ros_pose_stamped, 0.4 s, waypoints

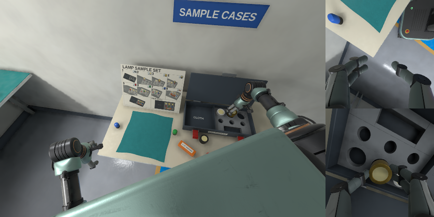R 376 -626 71, 0 0 -100, 2 100 0, 44, tips 0 -31 145, 12 29 146, -12 31 147. L 381 247 126, 15 0 -99, -99 0 -15, 53, tips 0 36 146, 12 -35 146, -12 -35 146. Base. Head -20 57. Camera 118 -26 808, 51 -18 -84, -34 -94 0
right_pose: {position: {x: 0.3758, y: -0.6259, z: 0.0710}, orientation: {x: 0.010, y: 1.000, z: 0.000, w: 0.001}}
right_gripper: {position: 0.0436}
right_thumb: {thumb_x: 0.0000, thumb_y: -0.0305, thumb_z: 0.1451}
right_index: {index_x: 0.0115, index_y: 0.0292, index_z: 0.1465}
right_middle: {middle_x: -0.0115, middle_y: 0.0312, middle_z: 0.1465}
left_pose: {position: {x: 0.3814, y: 0.2470, z: 0.1259}, orientation: {x: -0.705, y: 0.705, z: -0.053, w: 0.055}}
left_gripper: {position: 0.0534}
left_thumb: {thumb_x: 0.0000, thumb_y: 0.0356, thumb_z: 0.1456}
left_index: {index_x: 0.0115, index_y: -0.0349, index_z: 0.1465}
left_middle: {middle_x: -0.0115, middle_y: -0.0349, middle_z: 0.1465}
base: {forward: 0.0000, left: 0.0000, turn_left: 0.000}
head: {pan: -0.350, tilt: 0.998}

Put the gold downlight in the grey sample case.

right_pose: {position: {x: 0.3753, y: -0.6261, z: 0.0525}, orientation: {x: 0.009, y: 1.000, z: 0.000, w: 0.001}}
right_gripper: {position: 0.0291}
right_thumb: {thumb_x: 0.0000, thumb_y: -0.0155, thumb_z: 0.1411}
right_index: {index_x: 0.0115, index_y: 0.0180, index_z: 0.1442}
right_middle: {middle_x: -0.0115, middle_y: 0.0169, middle_z: 0.1436}
left_pose: {position: {x: 0.3814, y: 0.2471, z: 0.1259}, orientation: {x: -0.705, y: 0.705, z: -0.053, w: 0.055}}
left_gripper: {position: 0.0540}
left_thumb: {thumb_x: 0.0000, thumb_y: 0.0359, thumb_z: 0.1457}
left_index: {index_x: 0.0115, index_y: -0.0353, index_z: 0.1465}
left_middle: {middle_x: -0.0115, middle_y: -0.0353, middle_z: 0.1465}
base: {forward: 0.0000, left: -0.0001, turn_left: 0.000}
